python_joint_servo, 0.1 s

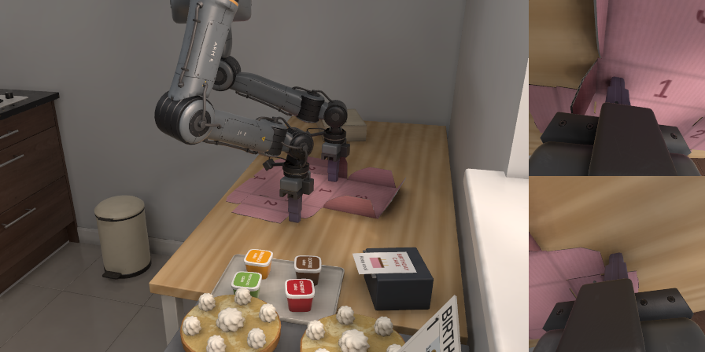R joints -25 11 -35 99 23 -73 52, 189 -117 12, -2 -3 -100, -60 -80 4, 0. L joints -4 1 -22 80 5 -76 -20, 366 116 14, 0 0 -100, -60 -80 0, 0. Torso joints 695. Base. Camera -83 -1285 648, 15 91 -39, 99 -17 -2
right.servo_j([-0.437, 0.193, -0.618, 1.723, 0.395, -1.270, 0.901])
right.gripper.move(0.000)
left.servo_j([-0.068, 0.012, -0.381, 1.403, 0.081, -1.334, -0.342])
left.gripper.move(0.000)
torso.move(0.695)
base.move(0.000, 0.000, 0.000)

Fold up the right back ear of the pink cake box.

right.servo_j([-0.411, 0.186, -0.640, 1.708, 0.408, -1.278, 0.907])
left.servo_j([-0.063, 0.008, -0.381, 1.378, 0.079, -1.316, -0.342])
